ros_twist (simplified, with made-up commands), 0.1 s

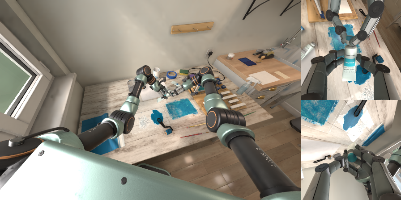R 624 -14 198, -22 73 -65, -89 13 45, 9, tips 0 -13 145, 12 13 146, -12 12 146. L 610 24 173, 0 -66 -75, -98 -17 14, 25, tips 0 20 145, 12 -21 145, -12 -23 145. Base. Head 14 52. Camera 128 18 726, 59 15 -79, 24 -97 0

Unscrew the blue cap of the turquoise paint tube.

right_twist: {linear: {x: 0.001, y: 0.002, z: 0.005}, angular: {x: 0.06, y: -0.08, z: 0.12}}
right_gripper: {position: 0.000}
right_thumb: {thumb_x: 0.000, thumb_y: 0.000, thumb_z: 0.000}
right_index: {index_x: 0.000, index_y: 0.000, index_z: 0.000}
right_middle: {middle_x: 0.000, middle_y: 0.000, middle_z: 0.000}
left_twist: {linear: {x: 0.000, y: 0.000, z: 0.000}, angular: {x: 0.00, y: 0.00, z: 0.00}}
left_gripper: {position: 0.010}
left_thumb: {thumb_x: 0.000, thumb_y: 0.000, thumb_z: 0.000}
left_index: {index_x: 0.000, index_y: 0.000, index_z: 0.000}
left_middle: {middle_x: 0.000, middle_y: 0.000, middle_z: 0.000}
cmd_vel: {linear: {x: 0.000, y: 0.000}, angular: {z: 0.00}}
head: {pan: 0.00, tilt: 0.00}
